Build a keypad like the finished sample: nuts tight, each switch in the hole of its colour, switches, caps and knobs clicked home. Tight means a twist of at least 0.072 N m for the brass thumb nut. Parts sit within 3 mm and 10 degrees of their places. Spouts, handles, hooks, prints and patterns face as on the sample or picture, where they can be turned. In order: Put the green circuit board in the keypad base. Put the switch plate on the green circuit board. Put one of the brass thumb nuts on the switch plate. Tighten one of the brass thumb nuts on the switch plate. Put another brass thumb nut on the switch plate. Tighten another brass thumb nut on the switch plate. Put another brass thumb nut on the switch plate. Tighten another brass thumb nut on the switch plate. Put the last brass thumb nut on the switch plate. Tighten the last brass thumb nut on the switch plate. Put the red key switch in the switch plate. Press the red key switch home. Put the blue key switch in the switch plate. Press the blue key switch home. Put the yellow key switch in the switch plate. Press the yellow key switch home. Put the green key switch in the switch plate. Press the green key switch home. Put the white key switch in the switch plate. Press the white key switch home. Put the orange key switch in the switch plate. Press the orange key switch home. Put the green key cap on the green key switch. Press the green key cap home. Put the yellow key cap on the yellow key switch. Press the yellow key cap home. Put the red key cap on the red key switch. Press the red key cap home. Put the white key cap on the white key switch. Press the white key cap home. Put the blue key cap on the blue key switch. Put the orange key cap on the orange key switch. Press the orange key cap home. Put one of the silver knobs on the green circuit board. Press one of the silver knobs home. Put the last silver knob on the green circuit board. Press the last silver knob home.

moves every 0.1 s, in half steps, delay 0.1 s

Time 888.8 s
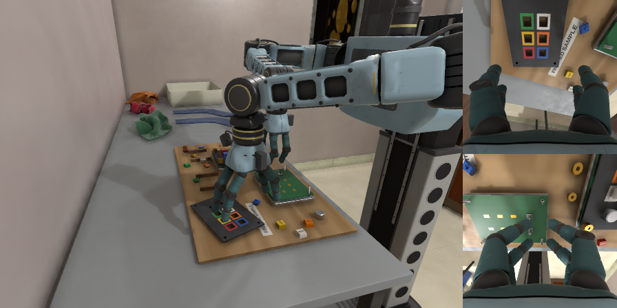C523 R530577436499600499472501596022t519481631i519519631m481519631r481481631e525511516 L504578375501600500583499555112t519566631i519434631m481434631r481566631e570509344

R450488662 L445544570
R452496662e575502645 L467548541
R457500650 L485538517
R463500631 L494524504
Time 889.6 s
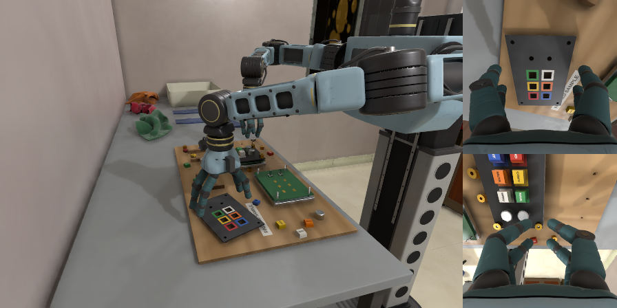C523 R517576479500600499472501596022t519481631i519519631m481519631r481481631e546513551 L495587387500600500583500555112t519566631i519434631m481434631r481566631e563515355

hold
hold
hold
hold
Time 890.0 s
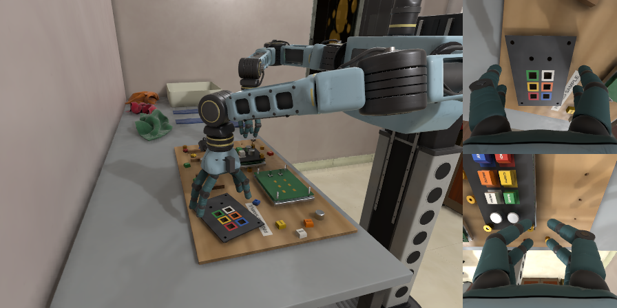C523 R516577481500600499473500596022t519481631i519519631m481519631r481481631e547513551 L494587387500600500583500555112t519566631i519434631m481434631r481566631e563515355

hold
hold
R504500498
hold
hold
R504498498
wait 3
L504510498
L506520498500502500500
L506528498
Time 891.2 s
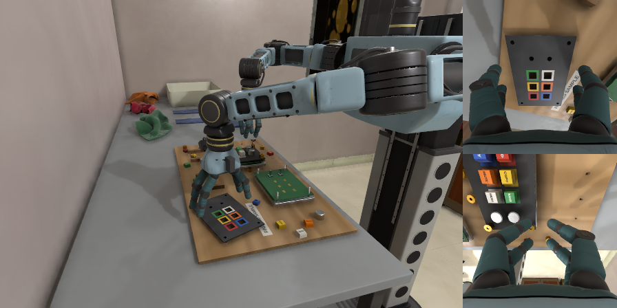C523 R516577481500600499472500596022t519481631i519519631m481519631r481481631e547513551 L495588387500600500583500555112t519566631i519434631m481434631r481566631e563516355

L504526498
L504524498
L502522500
L502518500
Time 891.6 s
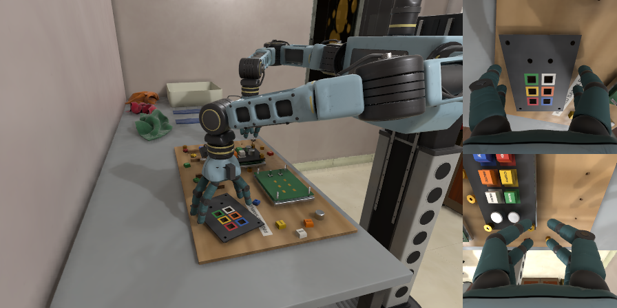C523 R516577481500600499472500596022t519481631i519519631m481519631r481481631e547513551 L495592387500600500584500555112t519566631i519434631m481434631r481566631e562518356

L502514500
hold
hold
hold
